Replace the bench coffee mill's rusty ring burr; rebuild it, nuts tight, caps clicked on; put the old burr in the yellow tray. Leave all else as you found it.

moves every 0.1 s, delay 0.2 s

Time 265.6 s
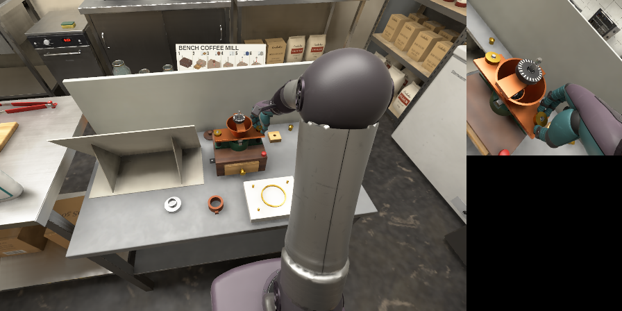C550 R524641401500600500453500588020t516530624i524564625m506565625r490540565l479539558e531540305 E491550

R500499499500513500500m500488496r500500497l501501497
R500499500500514500500
R500499500500515500500r500500497
R501499500501515500500t505527489i497486495m500487494r500500497l500500498
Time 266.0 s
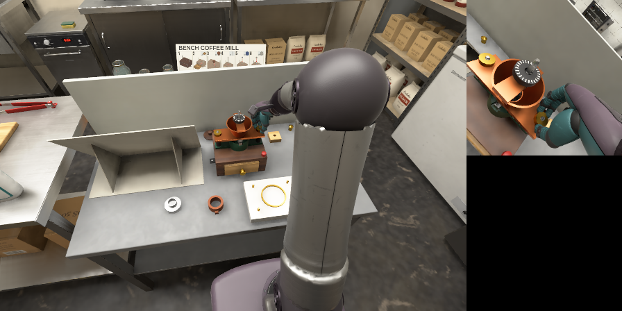C550 R524642401500600500464500593018t514530624i525563625m505564625r491540561l479540555e529540304 E491550

R501499500501515500500t507531487i497484494m500485493l500500498
R501499500500515500500t508534485i496483494m500484493r499501497l500500498
R501499500500515500500t509535484i496482493m500483492l500501498
R501499500500515500500t511535483
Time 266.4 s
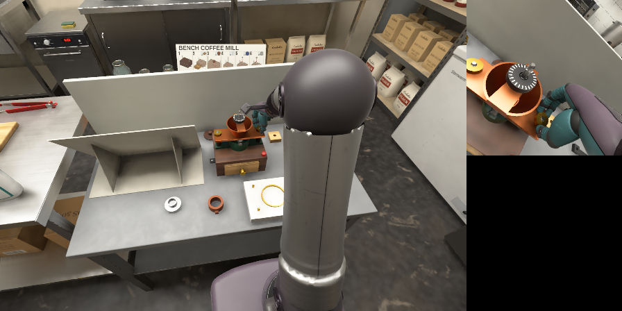C550 R524642401500600500480500598017t511531624i525562625m506564625r491540558l479540553e524539302 E491550

R502499500500515500500r500501499
R502499499500516499500
R502499500500516499500t514535483r500502499l500501500
R502499499500516499500t516535483m498482491
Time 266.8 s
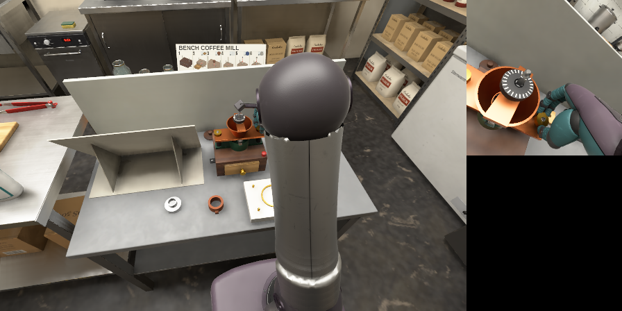C550 R523642401499600500497500600016t508531623i525561625m507564625r490541557l479541551e517540301 E491550

R502499499500516500500
R500499499500515500500
R500499499500515500500t517535483i496481492m499484492e465512499
R500499500500515500500
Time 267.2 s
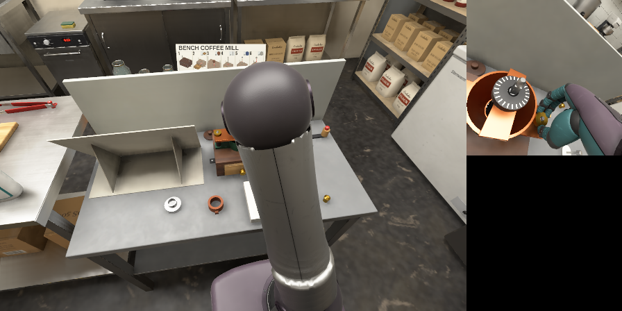C550 R524642401500600500515500599015t509532623i525562625m507563624r490543556l478542551e507542300 E491550

R500499499500515500500
R500499499500516500500t520535483
R499499499500516500500
R498498500500515500500
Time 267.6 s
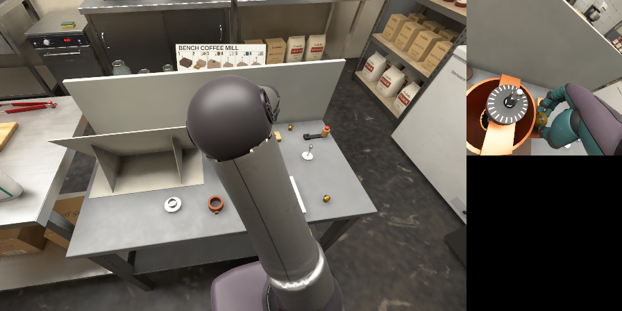C550 R524642401500600500532500595015t508532623i525562625m508562624r490543556l478542551e496546299 E491550

R498498500500511500500t521535482i495479491m498486493
hold
hold
R498498500500501500500
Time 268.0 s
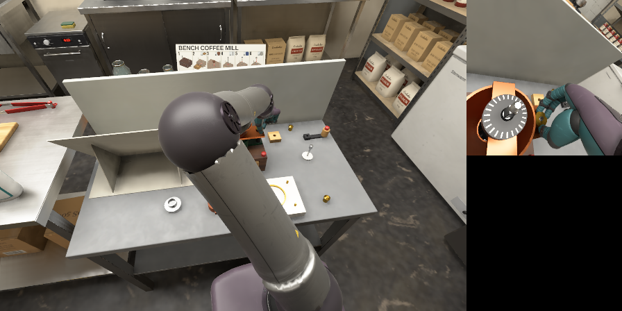C550 R524642400500600501544500590013t508533623i526562625m506560623r490543556l478542551e489551299 E491550

Ri494478491m499488495
hold
R501499499500500500500i494477490
hold
Ri493476489m501491495
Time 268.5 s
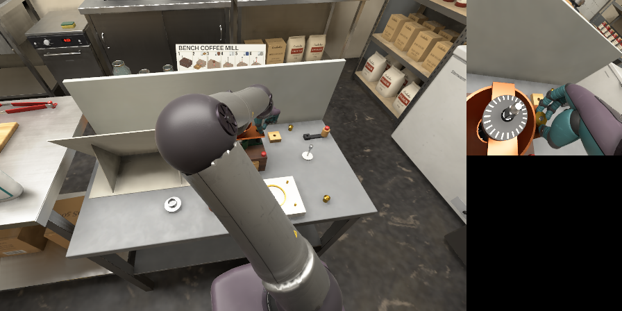C550 R524642400500600501544499590012t508533622i526563625m504558623r490543556l478542551e489551299 E491550

Ri492475489
hold
Rt518533483i502478492m500499500
Rt505531485i496481493m500498500
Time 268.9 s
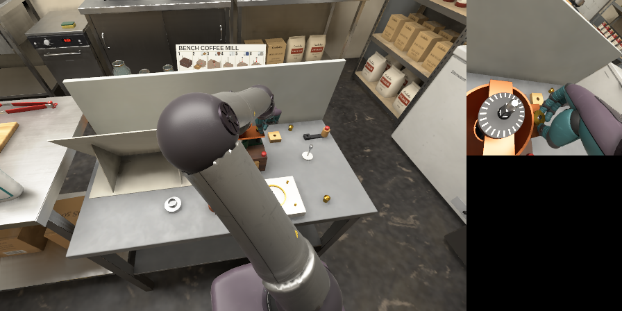C550 R526642400501600501544499590008t513534623i522564625m505551619r490543556l478542551e489550299 E491550

R492499503t503529487i495483494
R492499503t502513496i499492498m500499499
R492499503t505496502i502500500m500501500
R492499503t506494501i502502500m500503500
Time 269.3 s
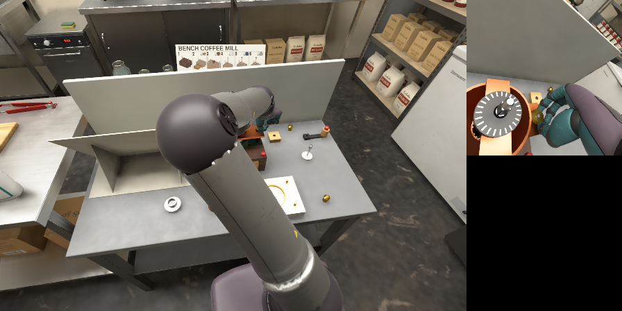C550 R526642400501600501545499589004t510537622i525564626m505549619r490543556l478542551e488551299 E491550

R493499503t507493501i502504500m500506501
R493491502t506486500i500512499m500520504r500498502l500499501
R494479502t505473500i498523499m501540506r500498506l500500503
R495470503t503463499i499531499m502554505r500500505l500499504
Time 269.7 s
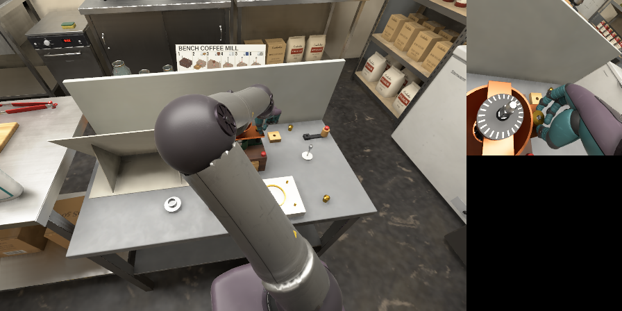C550 R525641400501600501545499589015t513528623i527567626m505550617r490543556l478542551e488551299 E491550

R499467501499500500500t500467499i498527500m502550501r500499503l500499503
R502475498t498481499i498516500m501523501r500500502l501498505
Ri498508499m500505501r500500502l501498503
Rr500500502l501499503
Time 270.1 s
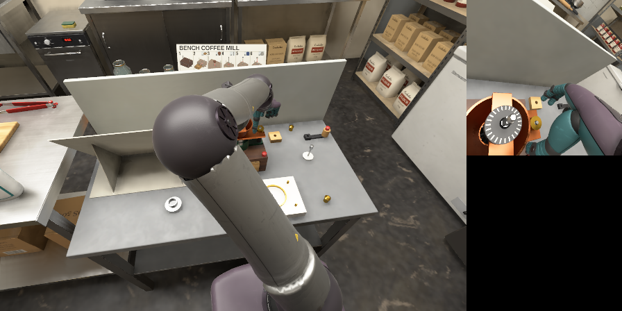C550 R524634401500600501544499590091t517494624i526598625m507602624r490541561l478541555e489549296 E491550

Rr500500502l500500502
Rr500500502
Rr500500502
hold
Ri498501499m499490501
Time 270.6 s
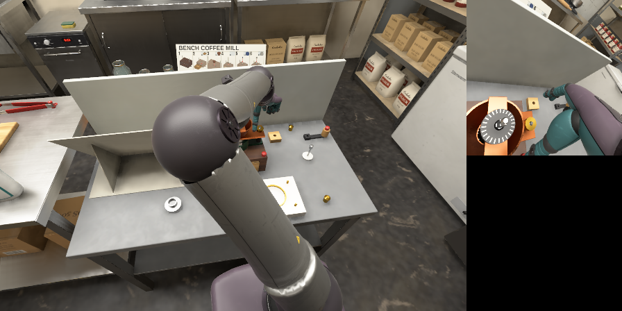C550 R524630401500600500545500589096t515488623i524605625m507607625r490541565l478539560e489548295 E491550

Ri495501499m498465493
Ri493502499m499444471
Ri493503498m500449456
Rm503472461
hold
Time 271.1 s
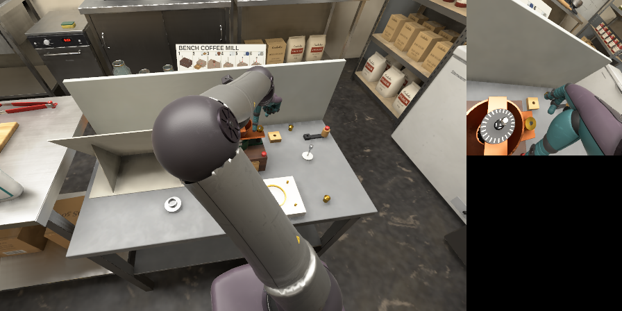C550 R524630401500600500545500589075t515488623i517604624m505552599r490541565l478539560e489548295 E491550

Ri500501500m500497492
Rm500500494
Rm500500496
hold
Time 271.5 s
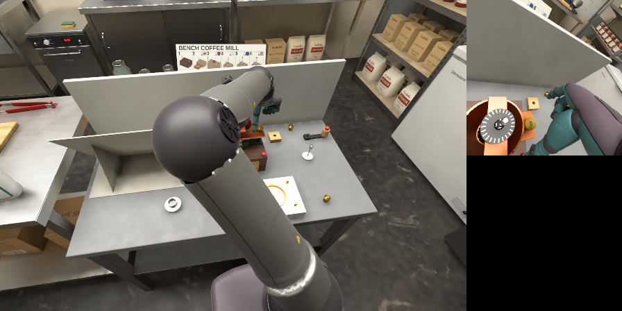C550 R524630401500600500545500589072t515488623i515606623m506543577r490541565l478539560e489548295 E491550

R504501501500499500500t500508502i500492502
R512507505500497500500t500512502i500488502
R523515510500494500500i500488501
R536524515501490501500t500511500i500488500
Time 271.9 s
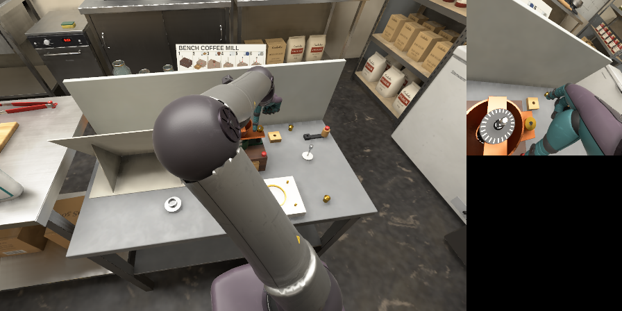C550 R525631401500600500544500590062t515494625i515599626m506543575r490541565l478539560e490548296 E491550

R545530518501487501500t500509500i500489500
R551533521501486501500t500509499i500488500
R552534522501485500500t500510500i500489500
R553535522501485500500t500510500i500496500
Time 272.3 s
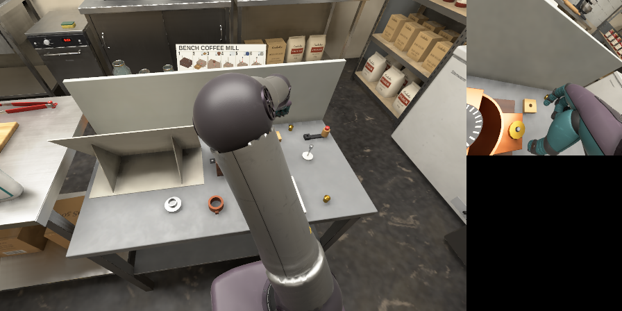C550 R538641407500600500531500595042t515506625i515584626m506543575r490541565l478539560e505546307 E491550

R553536522501485500500t500499500i500499500e568513538
R553536522501485500500t501510499i501488498m500500498r500500499l501500499
R553536522501485501500t500502500i500498500m500500499r500500501l501500500
R553536522501485501500t500504500m500501500
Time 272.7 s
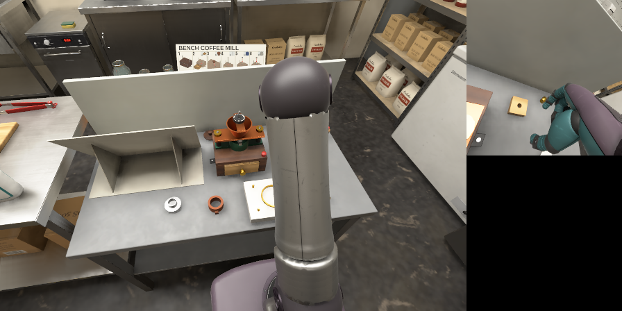C550 R555653415500600499514501599032t515513625i516577625m506543574r490541565l479539559e527550320 E491550

R553536522501486501500m500500501
R552536522501486500500
R549534521501486500500
R540528517501488500500
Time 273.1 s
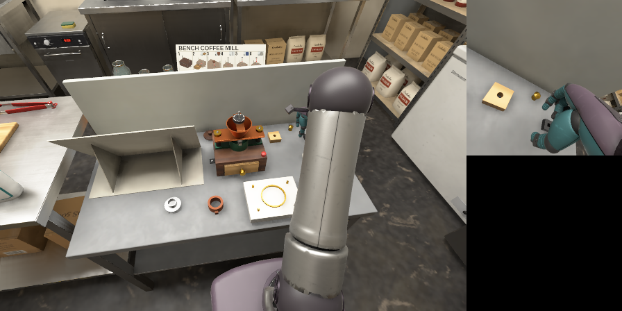C550 R571664422500600499499501600029t515517625i515577626m506544574r490541566l479539560e544558328 E491550

R530520512501492500500
hold
R507504502501498500500
hold
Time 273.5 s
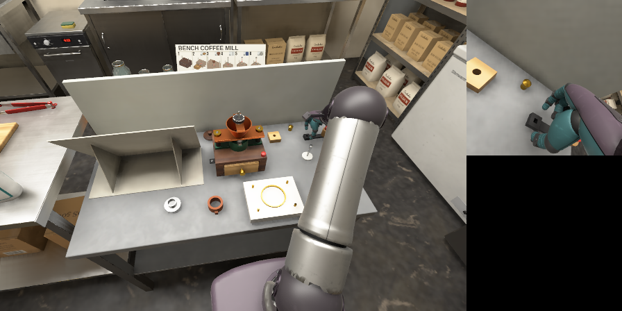C550 R584674428500600500486500599028t515517625i515577626m506543574r490541566l479539560e560572335 E491550

hold
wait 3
R498499499
hold
hold
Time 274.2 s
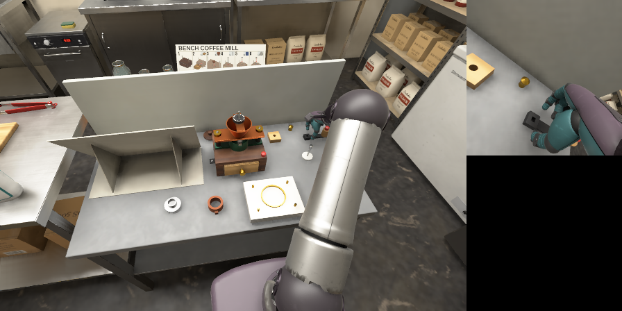C550 R585674428500600500486500599028t515517625i515577626m506543574r490541566l479539560e561572335 E491550

hold
hold
R500504499t500506500i500495500
R499509498
R499513498499499500500t500506500i500495500
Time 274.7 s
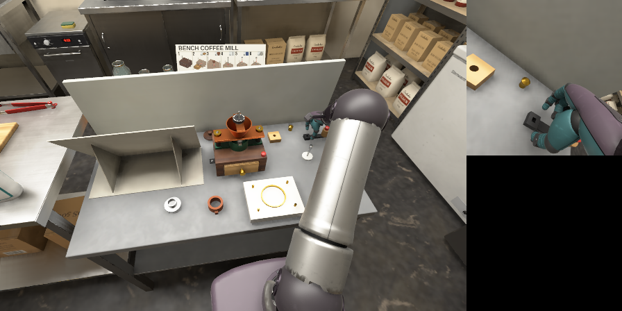C550 R584674428500600500486500599028t515517625i515577626m506543574r490541566l479539560e561572335 E491550

R499513498t500505500i500495500
R500509499t500505500i500495500
Rt500505500i500494500
Rt500505500i500494500
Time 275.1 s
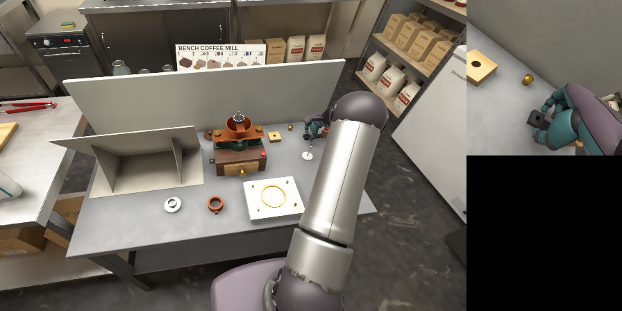C550 R584678428500600499485501599018t515524625i516570626m506543574r490541566l479539560e562575336 E491550

Rt500505500i500494500
Rt500502499i500498499
Rt501516495i502484495m500500498r500500498l500500499
Rt503531487i505470486m500500497r500500497l500500497
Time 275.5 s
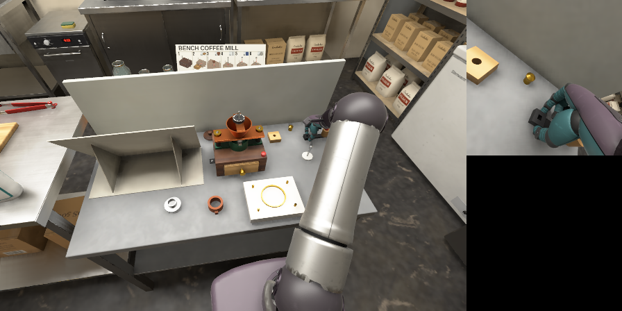C550 R584679428500600499485500599012t515528625i515566626m506543574r490541566l479539560e562575336 E491550

Rt504540480i507461479
Rm500500497r500500497
Rm500500497r500500497l501500498
Rt505538481m500500497l501501498
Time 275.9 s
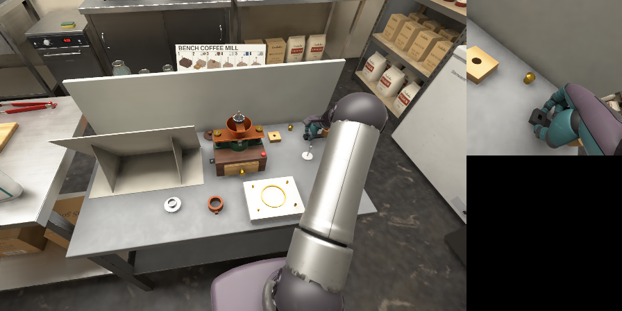C550 R584679428500600499485501599008t515530624i516564625m506544571r490540563l479539557e562575336 E491550

Rm500500497r500500497l501501498
Rm500500497r500500497l500500498
hold
Rm500500497r500501497l500500498
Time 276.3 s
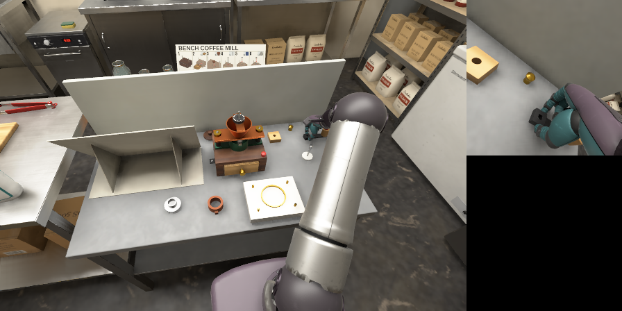C550 R584679428500600499485501599008t515531624i516564625m506544567r490540560l479540554e562575336 E491550

hold
R499492499
R499480499m500501498r499501499l500501499
R492465496
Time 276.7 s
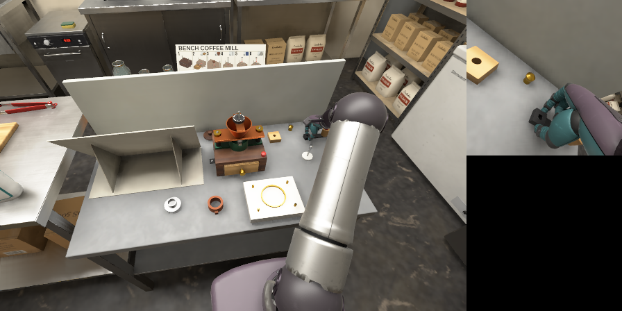C550 R584679428500600499485501599008t515531624i516564625m507544564r491541557l479540552e562575336 E491550

R481454492501500499500e476468486
R467449487r500501499l500501499
R457451483500500498500
R451455481500500498500
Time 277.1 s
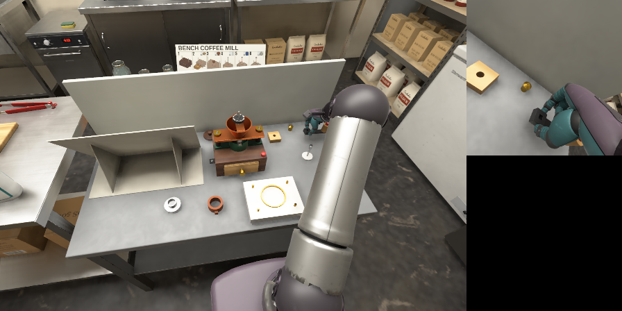C550 R579666426501600500485500599009t515531624i516564625m507545563r490542557l478541552e555565331 E491550

R448457479500500497500
R447458479500500497500
R447458479500500497500
R447458479500500497500
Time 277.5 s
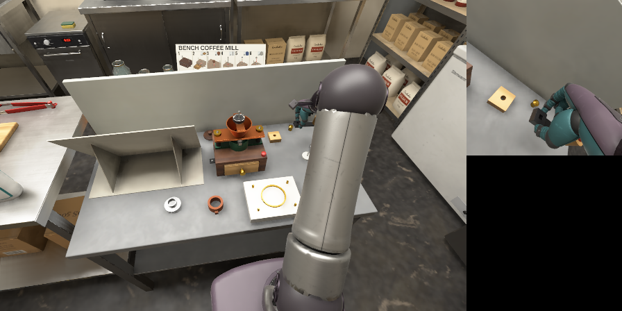C550 R564652420503600501485500599009t515531624i516564625m507545563r490543556l478542551e546555324 E491550

R447458479
R447458479500500497500
R448459479
R448458479500499497500
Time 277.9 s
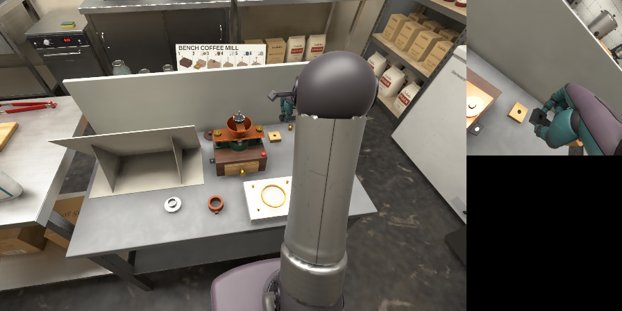C550 R546638413506600501485500599009t515531624i516564625m507545563r490543556l478542551e532544313 E491550

R448458479500499497500
R448458479
R448459479500500497500e478491465
R448462479
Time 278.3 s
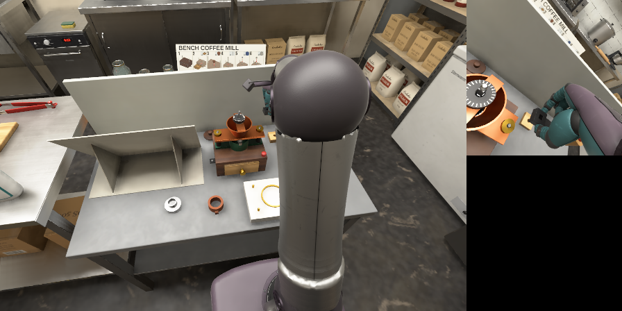C550 R526623406510599502484500599009t515531624i516564625m507545563r490543556l478542551e521537297 E491550

R447467480500500497500
R456482483
R472502488
R487513494500500499500
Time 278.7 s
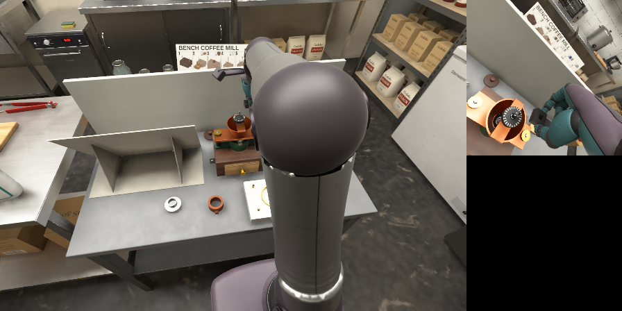C550 R509612399513599502484500599009t515531624i516564625m507545563r490543556l478542551e515535287 E491550

R497512497
hold
hold
hold
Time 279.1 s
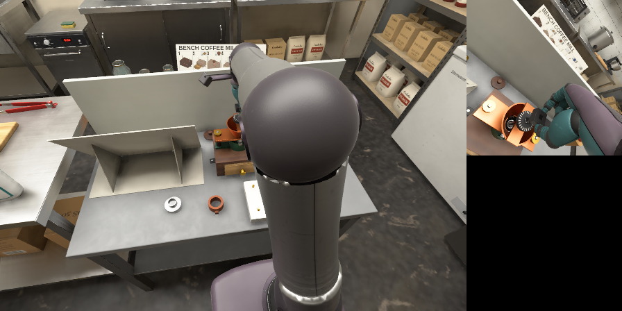C550 R506615398514599502484501599009t515531624i516564625m507545563r490543556l478542551e514535286 E491550

hold
hold
R502499500
R503499500t506538481i507461479
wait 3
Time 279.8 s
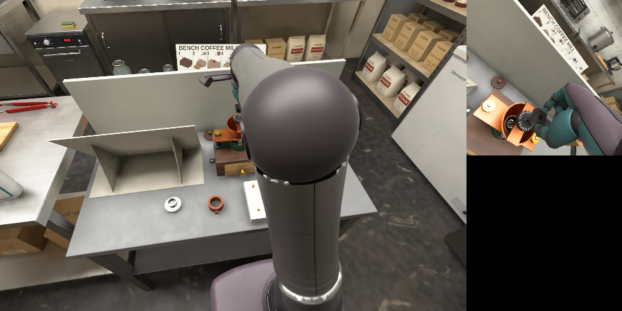C550 R506615398514599502484501599009t516531624i516564625m507545563r490543556l478542551e514535286 E491550

R501500499
R501501499501499501500
R500503499502498501500
R501505499
R501506499
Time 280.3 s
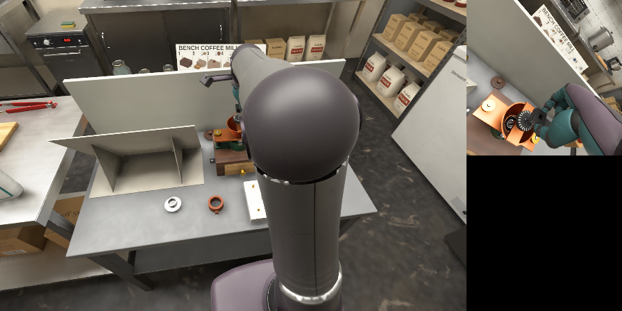C550 R506616398513599502483500599009t516530624i516564625m507545563r490543556l478542551e514535286 E491550

R501506499500499500500
R501506499
R501506499
R501506499
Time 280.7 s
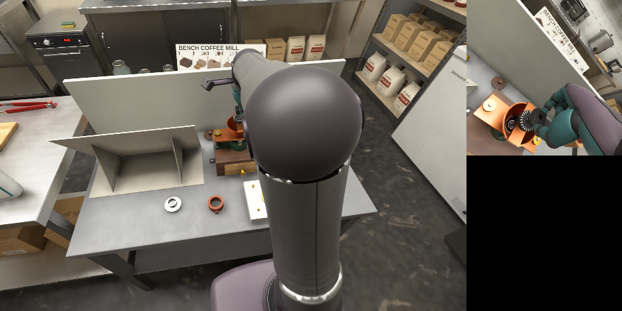C550 R506618398513599503482499598009t516530624i516564625m507545563r490543556l478542551e514535287 E491550

R501506499
R501506499
R501505499
R501505499
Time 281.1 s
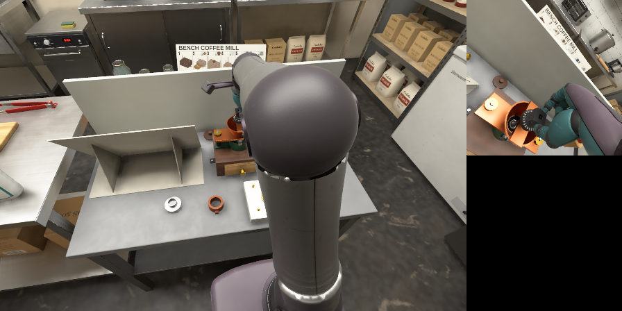C550 R506620398513599503482499598009t516530624i516564625m507545563r490543556l478542551e514536288 E491550

R501505499
R501505499
R501504499
hold
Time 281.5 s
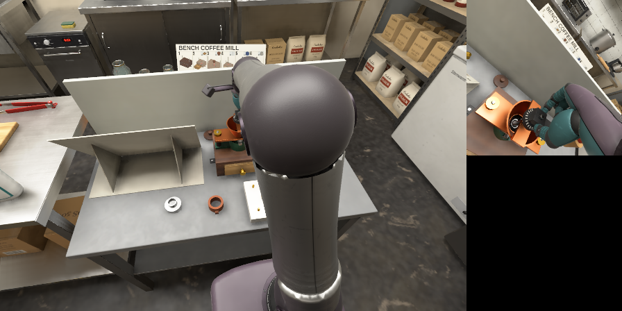C550 R506622398513599503482499598009t516530624i516564625m507545563r490543556l478542551e514536289 E491550

hold
hold
Rt502520493i503479492
R501500499500499500500t500499500i500499500
Rt500498500i500502500
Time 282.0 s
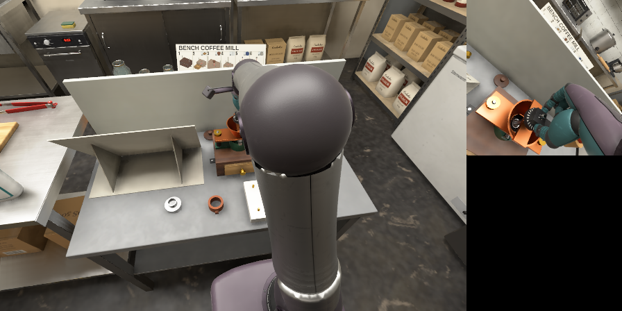C550 R506623398513599503482499598009t516530624i516564625m507545563r490543556l478542551e514536289 E491550

R501498499t500496500i501504500
R501486499t500491500i500508500m500499503r500499502l500499501
R504474497500502501500t500491500i500509500m500500506r500497503l501497503
R515473485500505506500t499495500i499504500m500500506r500498506l500499504
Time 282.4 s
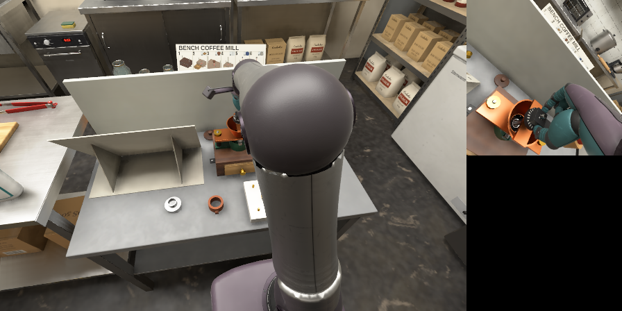C550 R506623398513599503481499598014t516527624i516568625m507545563r490543556l478542551e514536288 E491550

R529483471500507511500m500500506r500499504l500499503
R541500459500509515500i500498500m500499505r500500503l500501504
R546515454500510517500m500499504r500500502l501499504
R545527455500511519500m500500503r500500502l501499504
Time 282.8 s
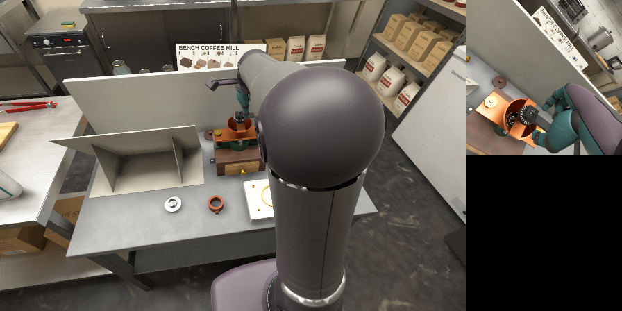C550 R511616392505600503486498599024t515520624i515574625m507544570r490540561l478540555e522532280 E491550

R542535461500512520500r500500502
R533542474500512519500r500500502
R524547489500512519500r500500502e503503526
R514552504500511518500r500500502e506507547
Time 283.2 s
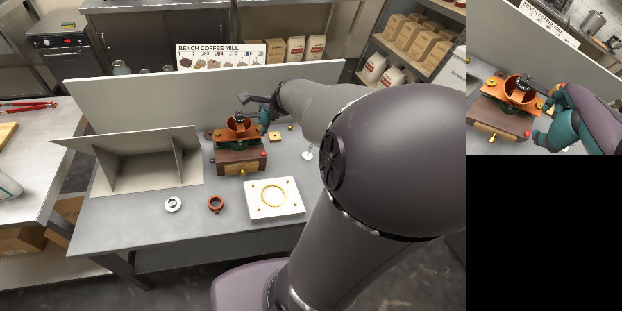C550 R525625378484599504500496600023t515520624i515573625m507544574r490540564l479539559e529531274 E491550

R508557516500511518500e512512562
R504553520500510516500
R502545519501509513500
R501529513501506508500
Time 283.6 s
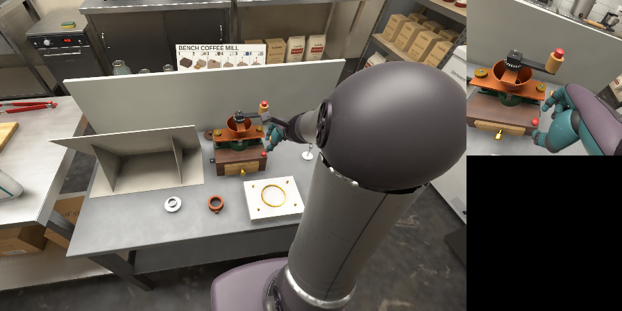C550 R529643380464593506513499599023t515520624i515573625m507544574r490540566l479539559e532535292 E491550

R501515507501504504500
hold
hold
hold
